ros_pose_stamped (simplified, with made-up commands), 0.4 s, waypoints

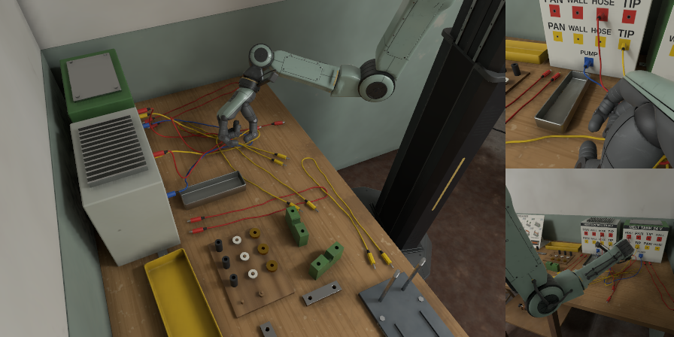R 566 31 64, -13 53 -83, 97 25 1, 6, tips 22 38 129, 24 74 131, 8 53 90, -13 48 80. Base. Camera 647 813 827, -10 -66 -74, -99 15 -1
pose: {position: {x: 0.5655, y: 0.0307, z: 0.0645}, orientation: {x: -0.584, y: -0.759, z: -0.178, w: 0.225}}
gripper: {position: 0.0059}
thumb: {thumb_x: 0.0224, thumb_y: 0.0383, thumb_z: 0.1288}
index: {index_x: 0.0237, index_y: 0.0741, index_z: 0.1306}
middle: {middle_x: 0.0082, middle_y: 0.0525, middle_z: 0.0898}
ring: {ring_x: -0.0134, ring_y: 0.0482, ring_z: 0.0797}
base: {forward: 0.0000, left: 0.0000, turn_left: 0.000}

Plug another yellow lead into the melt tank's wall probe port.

pose: {position: {x: 0.4896, y: 0.0149, z: 0.0527}, orientation: {x: -0.394, y: -0.875, z: -0.115, w: 0.255}}
gripper: {position: 0.0064}
thumb: {thumb_x: 0.0224, thumb_y: 0.0378, thumb_z: 0.1289}
index: {index_x: 0.0233, index_y: 0.0741, index_z: 0.1305}
middle: {middle_x: 0.0074, middle_y: 0.0529, middle_z: 0.0894}
ring: {ring_x: -0.0134, ring_y: 0.0482, ring_z: 0.0798}
